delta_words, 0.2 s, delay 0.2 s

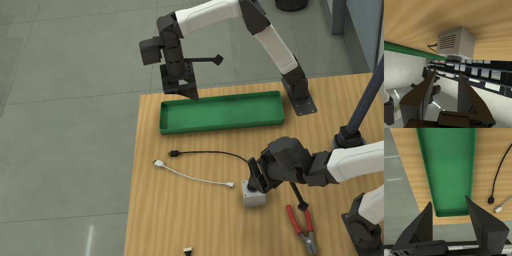R -142 1177 1396, 2 100 0, 11 0 -99, 75. L 27 1206 1034, -63 46 62, -72 -5 -69, 51. Camera 1293, -9 69 72, 99 13 0

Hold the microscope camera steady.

R right 0 L right 14 down 5 away 1 ccw 25 tipright 2 close 1
